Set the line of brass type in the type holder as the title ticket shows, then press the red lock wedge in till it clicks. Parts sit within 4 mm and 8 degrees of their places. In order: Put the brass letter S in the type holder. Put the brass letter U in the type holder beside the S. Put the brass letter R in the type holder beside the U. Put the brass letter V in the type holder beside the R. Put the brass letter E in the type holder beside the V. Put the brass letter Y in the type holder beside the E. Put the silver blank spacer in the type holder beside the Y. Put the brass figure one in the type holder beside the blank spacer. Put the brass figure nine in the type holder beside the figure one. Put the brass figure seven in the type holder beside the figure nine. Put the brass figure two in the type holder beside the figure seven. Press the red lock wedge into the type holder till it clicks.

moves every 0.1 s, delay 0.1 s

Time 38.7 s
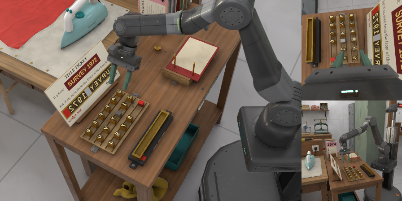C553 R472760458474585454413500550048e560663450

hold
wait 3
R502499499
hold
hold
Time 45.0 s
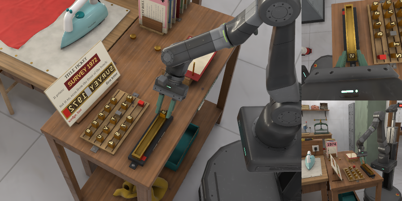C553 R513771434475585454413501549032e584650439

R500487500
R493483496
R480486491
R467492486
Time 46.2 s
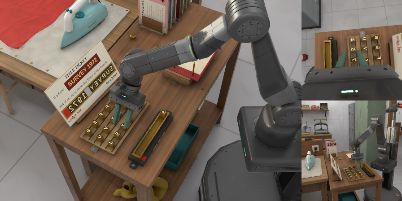C553 R473765419475585454413501549032e563659432

R467507486
R477508490
R487508494
R495505498
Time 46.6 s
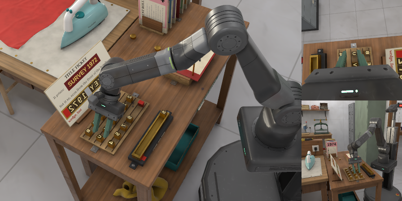C553 R458768412474585454413500549032e552667429

R499501500
R501500500
hold
hold
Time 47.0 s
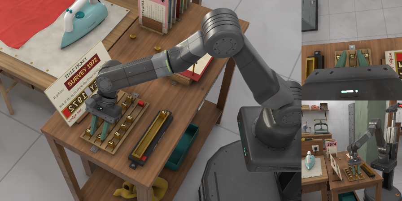C553 R457770412474585454413500550032e550668429

R501507501
R500514501
R500513500
R501507500
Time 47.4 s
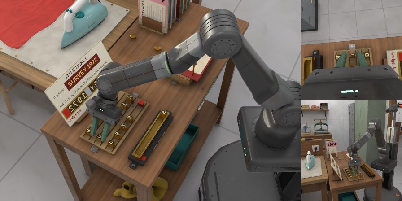C553 R457773412474585454413500550032e548670429

R501503500
hold
R501500500
R502499500500500500482
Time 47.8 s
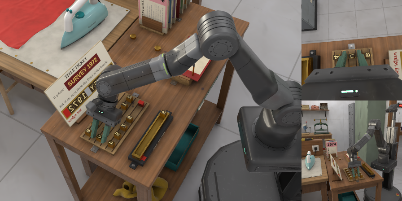C553 R456775412474585454413500550032e547671429

R501499500
hold
hold
hold
hold
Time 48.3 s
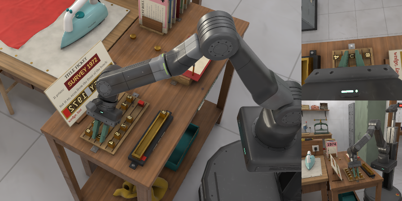C553 R456775412474585454413500550020e547671429

R501498500500500500492
R501491500
R503482501
R512476504500500500500
R524475508499500499500
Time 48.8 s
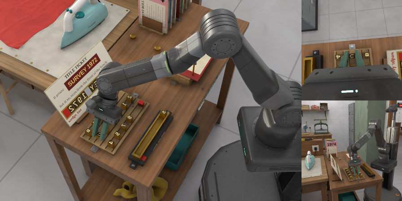C553 R457771412474585454413500550020e549669429

R536480512
R544486515499500498500
R548490516
R549494516499499498500
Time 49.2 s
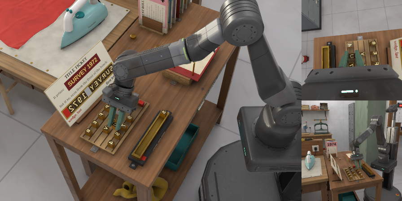C553 R473763418475585453413503550020e561660432

R549497516499499497500
R549500516499500497500
R549502516499500498500
R547505515499499498500
